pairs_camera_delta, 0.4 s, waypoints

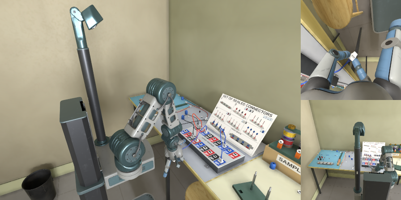R 156 364 1022, 21 65 73, -81 -31 50, 14, tips 0 -15 158, 124 0 138, 0 18 159, -124 0 138. Base. Camera 731, -5 -91 -40

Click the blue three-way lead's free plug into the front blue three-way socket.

position x=+0 y=+0 z=+0 grip=-14 thumb thumb_x=+0 thumb_y=+7 thumb_z=-5 index index_x=-9 index_y=+0 index_z=+7 middle middle_x=+0 middle_y=-13 middle_z=-8 ring ring_x=+8 ring_y=+0 ring_z=+6 | base forward=+0 left=+0 turn_left=+0.0
